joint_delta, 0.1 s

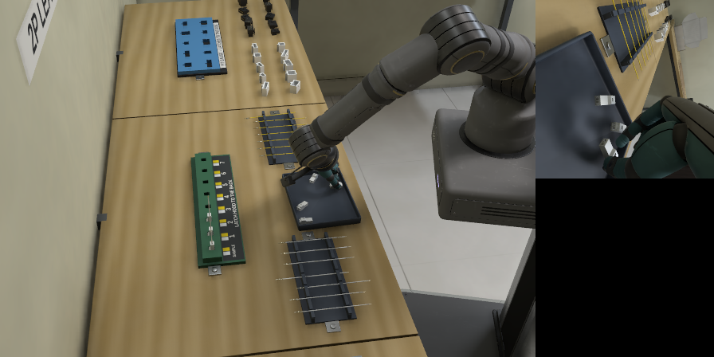R joints -53 54 -33 100 -4 65 96, 377 59 819, -45 -9 -89, 20 -98 0, 6, tips 13 26 104, 13 54 105, 6 37 62. Torso joints 566. Base. Camera 364 1084 1647, 12 -77 -63, -99 -16 0

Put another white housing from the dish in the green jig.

R502506503497502496501499t500499500i500499500m500500501 B500500500
